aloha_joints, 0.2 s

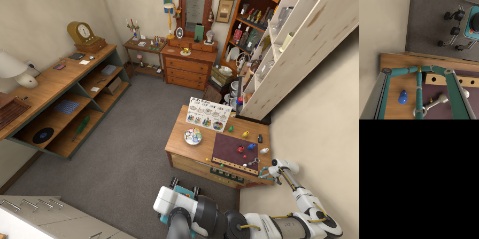R joints 76 72 -108 80 98 -64 -66, 449 -580 819, -10 10 -99, 32 94 7, 8, tips 0 -12 198, 10 6 199, -7 4 199. Torso joints 458. Base. Camera 44 13 1971, 51 21 -84, 37 -93 -1
[1.332, 1.249, -1.878, 1.405, 1.709, -1.116, -1.144, 0.05, 0.000, -0.012, 0.198, 0.010, 0.006, 0.199, -0.007, 0.004, 0.199, 0.458, 0.000, 0.000, 0.000]

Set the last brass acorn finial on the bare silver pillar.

[1.330, 1.271, -1.883, 1.431, 1.667, -1.080, -1.075, 0.00, 0.000, -0.009, 0.197, 0.005, 0.002, 0.197, -0.003, 0.002, 0.197, 0.458, 0.000, 0.000, 0.000]
